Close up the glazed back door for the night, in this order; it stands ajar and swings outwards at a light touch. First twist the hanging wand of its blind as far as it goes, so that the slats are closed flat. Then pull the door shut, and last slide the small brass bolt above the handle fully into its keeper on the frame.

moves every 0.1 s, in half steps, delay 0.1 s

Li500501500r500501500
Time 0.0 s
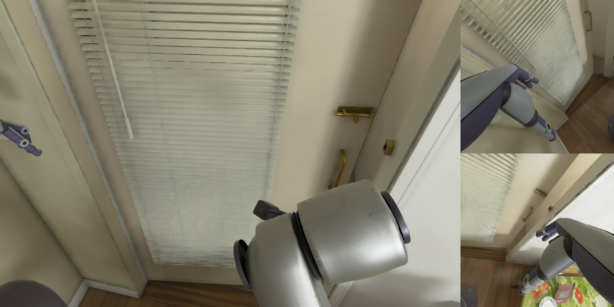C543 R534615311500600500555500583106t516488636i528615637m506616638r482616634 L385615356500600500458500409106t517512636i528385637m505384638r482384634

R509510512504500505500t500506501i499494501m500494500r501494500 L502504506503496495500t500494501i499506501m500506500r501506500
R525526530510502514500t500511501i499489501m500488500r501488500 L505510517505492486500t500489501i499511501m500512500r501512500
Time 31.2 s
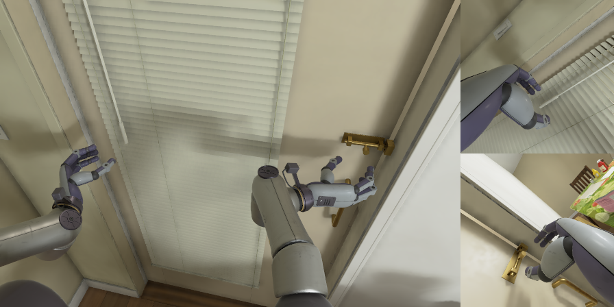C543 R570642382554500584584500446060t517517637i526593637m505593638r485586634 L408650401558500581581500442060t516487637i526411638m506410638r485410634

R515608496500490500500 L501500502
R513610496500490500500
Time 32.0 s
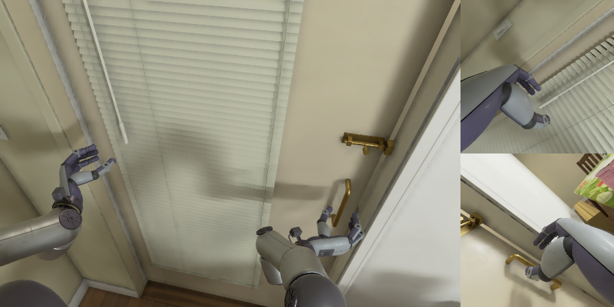C543 R575688380539500592592500461052t516517637i526586638m505586638r485586634 L408650401558500581581500442060t516487637i526411638m506410638r485410634

R504530499
R502510499
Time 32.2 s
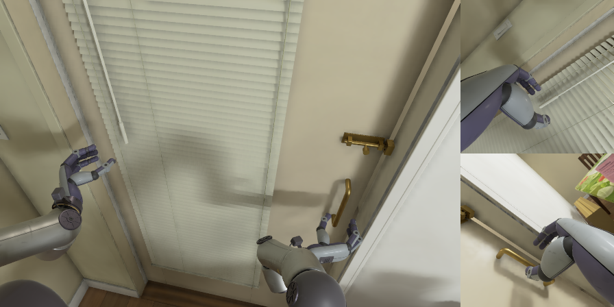C543 R576695380537500593593500463052t516517637i526586638m505586638r485586634 L408650401558500581581500442060t516487637i526411638m505410638r485410634

hold
R500500500
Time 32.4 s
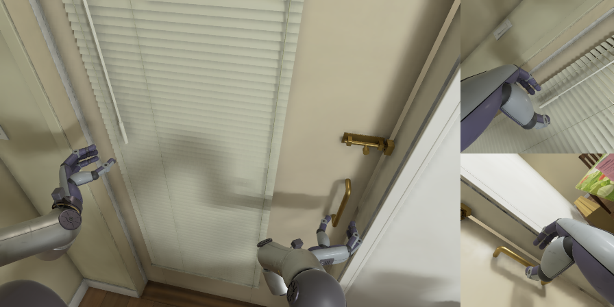C543 R576696380537500593593500463052t516517637i526586638m505586638r485586634 L408650401558500581581500442060t516487637i526411638m506410638r485410634

R498496501t500502500i500496500m500497500r500497500
R496474501500502500500t500504500i499494500m500495500r500495500
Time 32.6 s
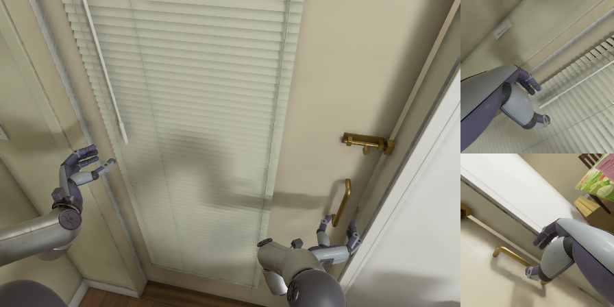C543 R576696380537500593593500463052t516517637i526586638m506586638r485586634 L408650401558500581581500442060t516487637i526411638m505410638r485410634

R494448502500504500500t500504500i499494500m500495500r500495500
R493422504500506500500t500504500i499494500m500495500r500495500 L500500500
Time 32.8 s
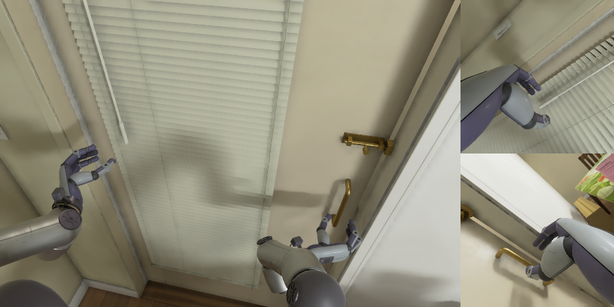C543 R575692380538500593593500462046t517520637i525581638m506583638r485582634 L408650401558500581581500442060t516487637i526411638m505410638r485410634

R491406507500508500500t500504500i499494500m500495500r500495500
R489398505500508500500t500504500i499494500m500495500r500495500
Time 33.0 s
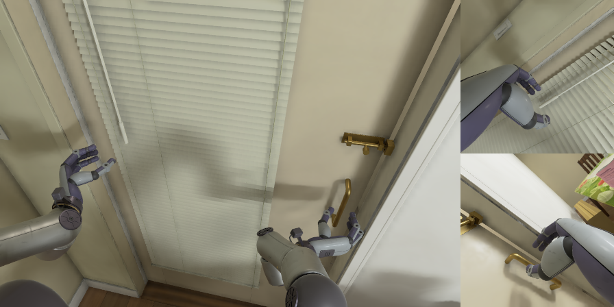C543 R575683380540500592592500460040t517522637i525578638m506580638r486579634 L408650401558500581581500442060t516487637i526411638m505410638r485410634

R491398505500508500500t500504500i499494500m500495500r500495500
R491396505500508500500t500504500i499494500m500495500r500495500
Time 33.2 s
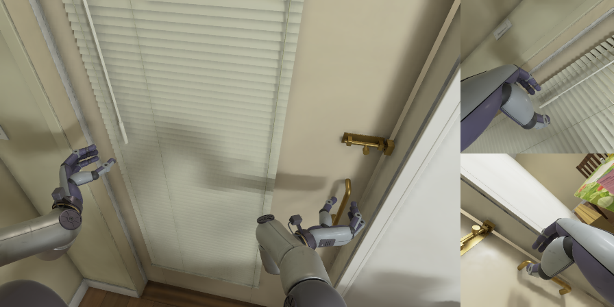C543 R573672381543500590590500457034t517524637i524574638m506576638r486576634 L408650401558500581581500442060t516487637i526411638m505410638r485410634

R489396505500506500500t500505500i499493500m500495500r500495500
R489398505500506500500t500505500i499493500m500495500r500495500
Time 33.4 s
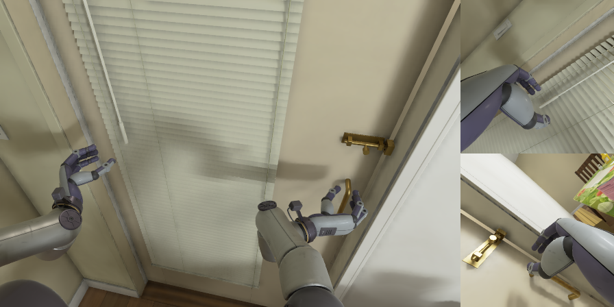C543 R573661381546500589589500454028t517527637i524570638m505573638r486573634 L408650401558500581581500442060t516487637i526411638m506410638r485410634

R491398507500508500500t500505500i499493500m500495500r500495500
R495408520500506500500t500505500i499493500m500495500r500495500
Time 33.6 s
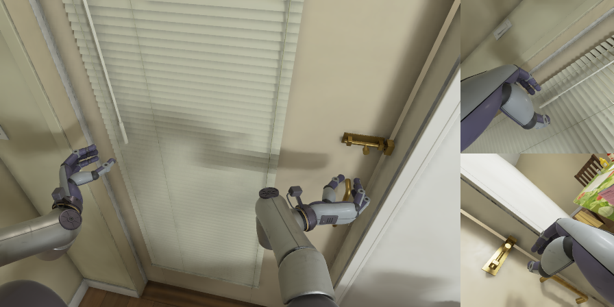C543 R571650382548500588588500452021t517530637i524565638m506570638r487570634 L408650401558500581581500442060t516487637i526411638m505410638r485410634

R501424535500506500500t500505500i499493500m500495500r500495500
R507458548t500505500i499494500m500495500r500495500
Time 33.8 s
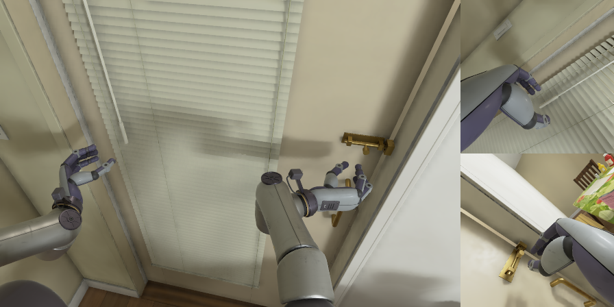C543 R571640384550500586586500450015t517533637i523561639m506567638r487567634 L408650401558500581581500442060t516487637i526411638m506410638r485410634

R512484553t500505500m500495500r500495500
R513498548t499505500i500498499m500495500r500495500
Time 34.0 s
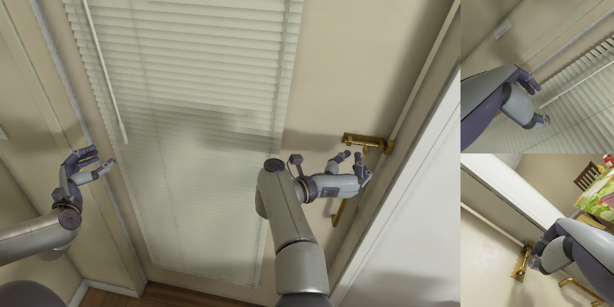C543 R572636390551501586586500449008t517536637i523557639m505564638r487564634 L408650401558500581581500442060t516487637i526411638m505410638r485410634

R509500533t499506500m500495500r500495500
R512502515t500506500m500495500r500495500
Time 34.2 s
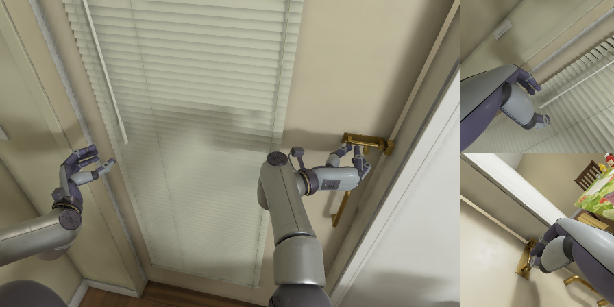C543 R573636395551501586586500449003t517539637i523556638m505560638r487560634 L408650401558500581581500442060t516487637i526411638m506410638r485410634

R519502501t500506500
R521500494m500499500
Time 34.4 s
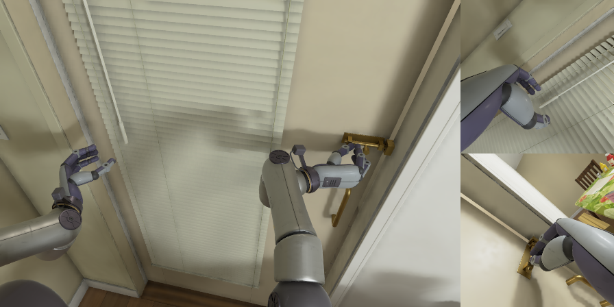C543 R575636396551500586586500449000t516542637i523556638m506557638r488557634 L408650401558500581581500442060t516487637i526411638m506410638r485410634

R525500493t501509497i500495498m500498499
R529498492t501513495i499492497m500499499
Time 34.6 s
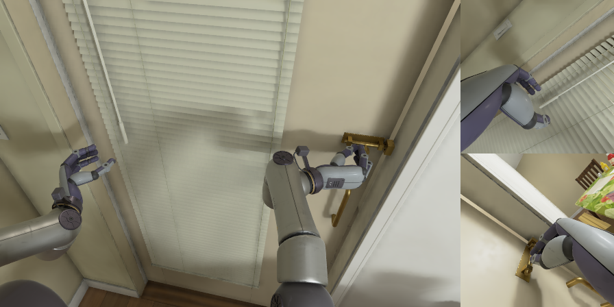C543 R577636395551500586586500449000t516543638i523556638m506552636r488556634 L408650401558500581581500442060t516487637i526411638m505410638r485410634

R533498491t500505498i500499500m500503502
R535498490t501506498
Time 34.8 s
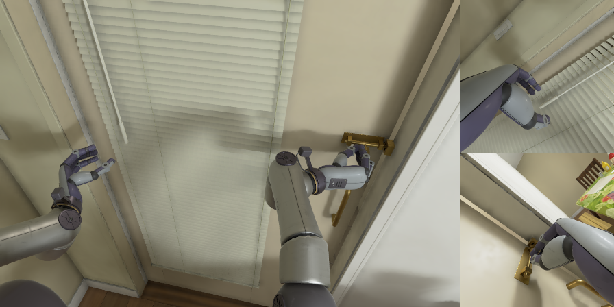C543 R578636395550500586586500450000t516542637i522552636m506549634r488556634 L408650401558500581581500442060t516487637i526411638m505410638r485410634

R533498491t501506498i500503501m500506504
R526498491m500507504 L500500500
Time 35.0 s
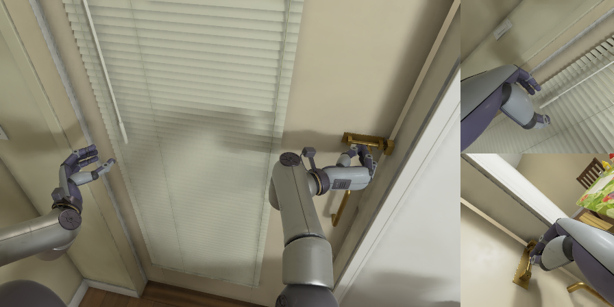C543 R580636395550500587587500450000t516540638i522550636m506547633r488556634 L408650401558500581581500442060t516487637i526411638m505410638r485410634

hold
Rt501508498m500509505
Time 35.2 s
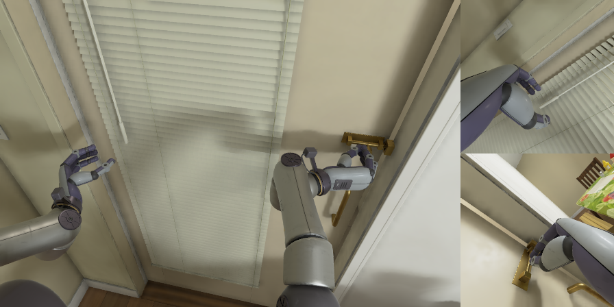C543 R580636394550500587587500450000t516539638i522548635m505546632r488556634 L408650401558500581581500442060t516487637i526411638m506410638r485410634

Ri501507503
Rt501508498i501508503m500510505r500501500
R509498495t500499499i501517504m500518506r499509501
R495498497t500483500i503528505m500530507r498522501
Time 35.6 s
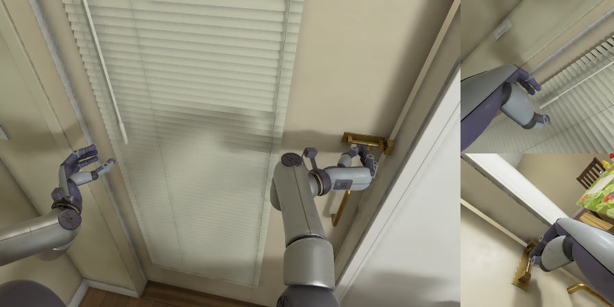C543 R580636394550500587587500450000t516538638i522548635m506546632r488557634 L408650401558500581581500442060t516487637i526411638m505410638r485410634

R481498491502500499500t500474500i504545505m500540506r497531500
R471498479502498499500t500476499i503535503m500534504r498522499 L502500499
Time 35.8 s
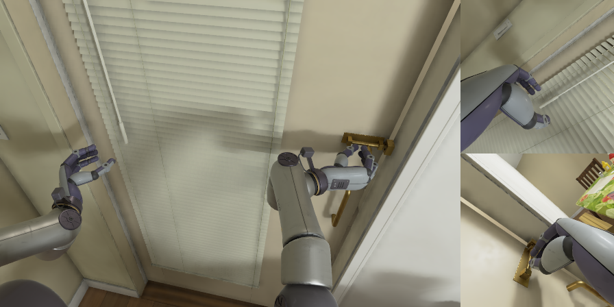C543 R578636395550500586586500450012t516530638i523559636m505559635r486572635 L408650401558500581581500442060t516487637i526411638m505410638r485410634

R469498455500494500500t500483499i503530500m500528502r499513499
R464500435500486500500t500495499i502519497m500522501
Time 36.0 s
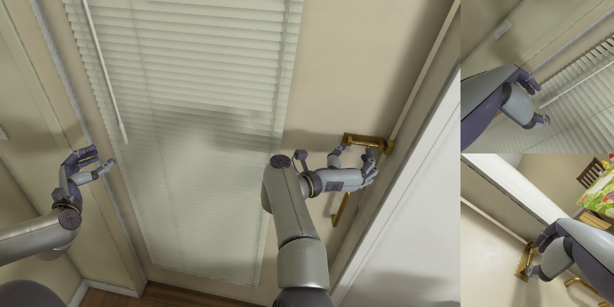C543 R574636392549500587587500451052t516514637i526586639m506580637r485587634 L408650401558500581581500442060t516487637i526411638m505410638r485410634

R451498427500482500500i500504499m500509500
R450498425500482500500t501502500i500497500m500500501 L500500500
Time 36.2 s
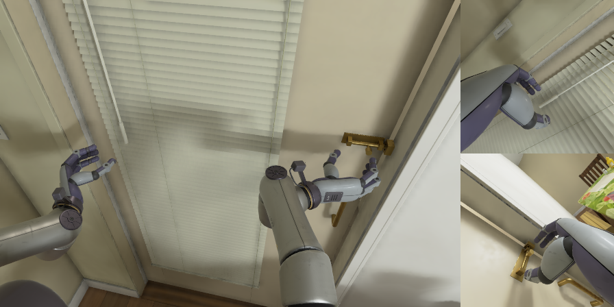C543 R569636384544499590590500456067t515511637i527596637m505593637r485590634 L408650401558500581581500442060t516487637i526411638m505410638r485410634

R453500426498482501500m500496501
R457500433498484501500
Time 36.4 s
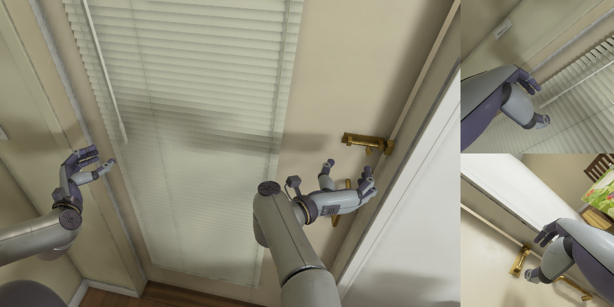C543 R564636376537499593593500463064t516512637i526592637m505592638r485590634 L408650401558500581581500442060t516487637i526411638m505410638r485410634

R465500449501486502500t500501500i500498501
R475500463501490502500
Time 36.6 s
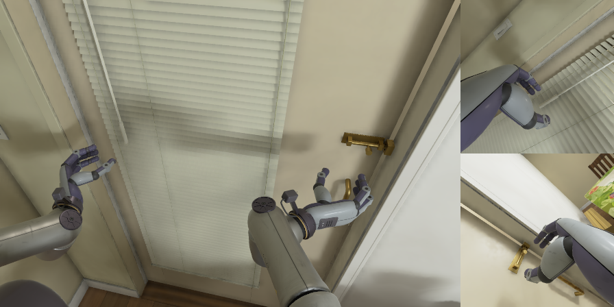C543 R559636369532500595595499468062t516512637i526591638m505590638r485590634 L408650401558500581581500442060t516487637i526411638m506410638r485410634

R488500480i500499500 L500500500
hold
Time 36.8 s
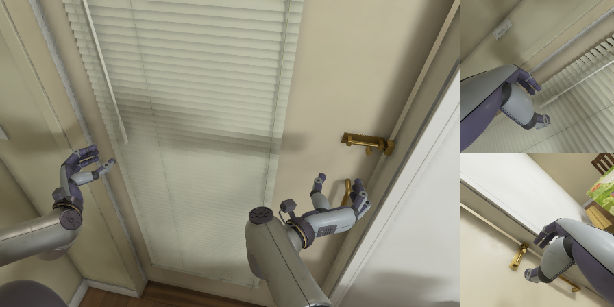C543 R557636366529500596596500471061t516513637i526590638m506590638r485590634 L408650401558500581581500442060t516487637i526411638m506410638r485410634

R500500500
hold
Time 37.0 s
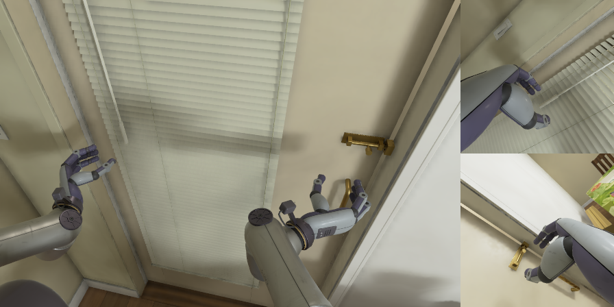C543 R557636365529500596596500471060t516513637i526590638m505590638r485590634 L408650401558500581581500442060t516487637i526411638m505410638r485410634

hold
hold
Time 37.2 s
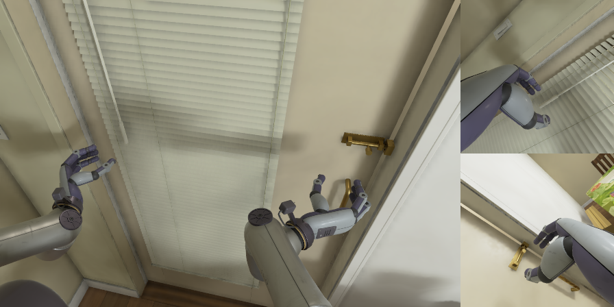C543 R557636365529500596596500471060t516513637i526590638m506590638r485590634 L408650401558500581581500442060t516487637i526411638m506410638r485410634

hold
hold
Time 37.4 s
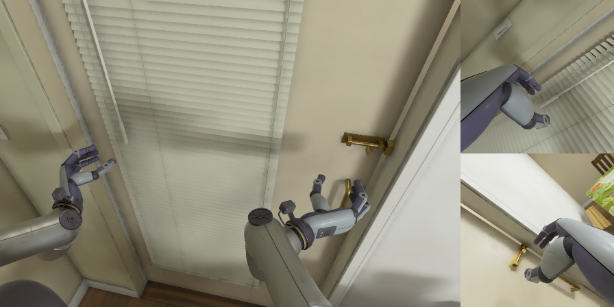C543 R557636365529500596596500471060t516513637i526590638m505590638r485590634 L408650401558500581581500442060t516487637i526411638m506410638r485410634

hold
hold
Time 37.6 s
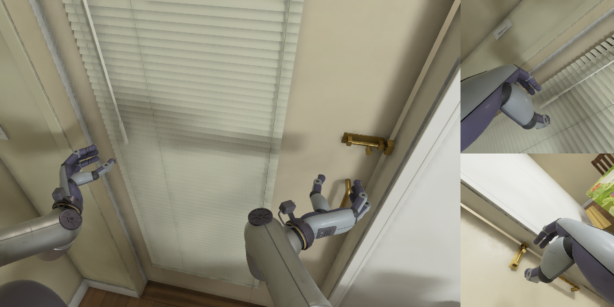C543 R557636365529500596596500471060t516513637i526590638m505590638r485590634 L408650401558500581581500442060t516487637i526411638m505410638r485410634

done
